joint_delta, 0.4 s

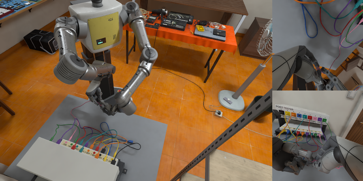R joints 90 39 -120 136 -127 101 29, 406 -253 113, 39 2 -92, 22 -97 7, 0, tips 17 40 134, 17 60 135, 7 49 68, -11 46 60. L joints 74 -1 -78 56 127 -80 76, 420 -245 106, -95 -32 0, -3 10 99, 0, tips 18 -39 122, 20 -63 124, 7 -48 68, -11 -47 60. Torso joints 770. Base. Camera 998 -435 923, -50 42 -76, 60 80 4

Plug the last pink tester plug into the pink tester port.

Rt503525489i505475488m500500500r500499500 L500500500500500500500511t499510500i499492500m500501505r500502505
